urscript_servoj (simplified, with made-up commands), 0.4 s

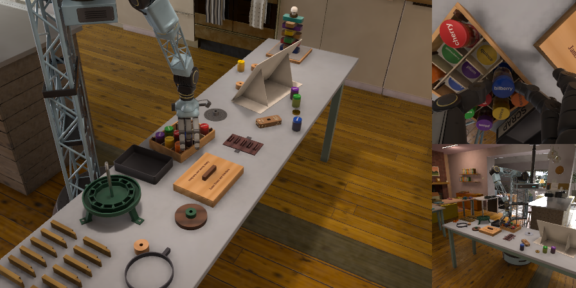R joints 68 79 27 116 64 -32 -29, 412 -311 91, -1 -4 -100, -6 -100 4, 36, tips 0 -32 175, 30 94 176, 0 27 177, -30 95 176. Torso joints 860. Base. Camera 183 -1881 1194, 18 79 -59, 98 -21 1
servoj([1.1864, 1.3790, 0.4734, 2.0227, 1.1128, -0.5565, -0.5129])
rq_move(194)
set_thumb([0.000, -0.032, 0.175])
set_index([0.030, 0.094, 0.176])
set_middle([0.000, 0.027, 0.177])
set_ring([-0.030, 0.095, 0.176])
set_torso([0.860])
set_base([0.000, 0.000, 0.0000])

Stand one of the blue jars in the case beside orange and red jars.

servoj([1.1847, 1.4175, 0.4675, 1.9939, 1.0811, -0.5609, -0.4982])
rq_move(218)
set_thumb([0.000, -0.024, 0.173])
set_middle([0.000, 0.017, 0.175])
set_ring([-0.030, 0.094, 0.176])
set_torso([0.861])
set_base([0.000, 0.000, -0.0002])
